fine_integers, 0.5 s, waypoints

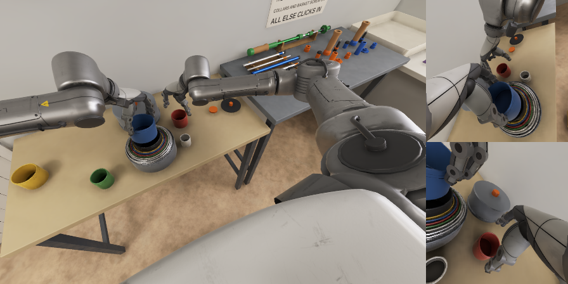R 664 -155 95, 1 1 -100, 86 50 1, 99, tips 9 -6 134, 25 108 136, 7 111 135, -11 43 72. L 567 -8 186, -10 11 -99, -68 72 15, 82, tips 11 -3 134, 26 -100 136, 7 -101 135, -11 -47 60. Base. Camera 120 -35 625, 50 -27 -82, -47 -88 0
66373,-15536,9468,15660,27219,136,9901,941,-572,13353,2545,10770,13628,699,11128,13521,-1068,4329,7181,56688,-828,18563,11429,-28595,-2134,8179,1072,-253,13387,2570,-9965,13551,725,-10140,13531,-1089,-4712,5997,0,0,0

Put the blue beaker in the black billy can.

66373,-15537,9463,15660,27221,137,8437,1026,56,13366,2543,10268,13525,688,10179,13520,-1037,4316,7218,56860,-1088,16946,11448,-28883,-2058,6717,969,-1549,13415,2551,-9460,13655,773,-9333,13462,-1088,-4718,5996,-1,-3,-4
